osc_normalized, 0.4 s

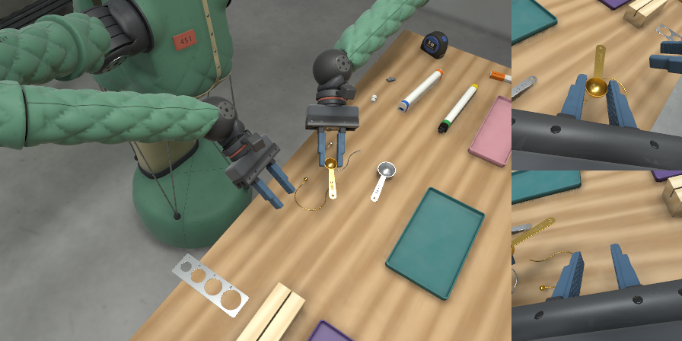R 657 -237 79, 79 9 -60, 12 -99 0, 36. L 680 -100 85, 54 -65 -53, -77 -63 0, 27. Camera 934 -641 782, -41 47 -79, 75 66 1

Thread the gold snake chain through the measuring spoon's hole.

[0.003, 0.246, -0.083, 0.000, 0.000, 0.000, 0.34, -0.051, 0.090, 0.022, 0.008, 0.006, -0.061, 1.00]
